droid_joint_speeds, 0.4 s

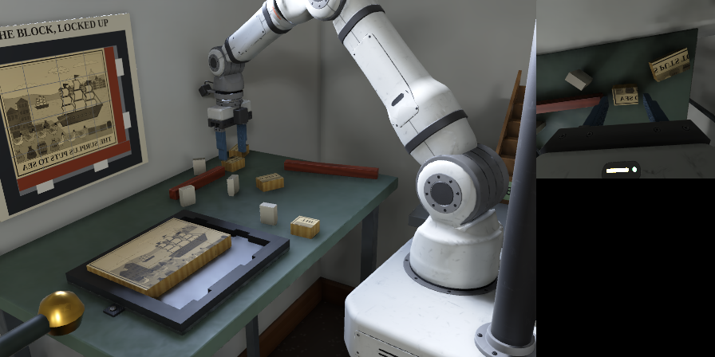R joints 9 37 83 0 60 -11, 662 -97 46, -1 0 -100, 2 -100 0, 62. Torso joints 359. Base. Camera -201 803 461, 60 -71 -37, -78 -63 -4

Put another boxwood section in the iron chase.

[0.00, 0.04, 0.03, 0.00, -0.07, 0.00, 0.44, 0.000, 0.000, 0.000, 0.000]
